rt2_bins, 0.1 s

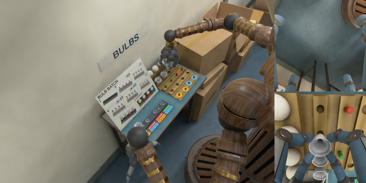R 713 -210 92, 0 0 -100, -72 69 0, 48, tips 0 -35 178, 34 0 178, -1 33 179, -34 0 178. L 318 538 262, 0 0 -100, 0 -100 0, 195, tips 0 110 179, 110 0 179, 0 -110 179, -110 0 179. Base. Camera 52 723 1219, 48 -40 -78, -74 -66 -11

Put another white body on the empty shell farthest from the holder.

0 124 135 138 128 128 128 211 128 128 128 128 128 128 128 128 128 128 128 128 128 128 128 128 128 128 0 128 128 128 128 128 128 128 128 128 128 128 128 128 128 128
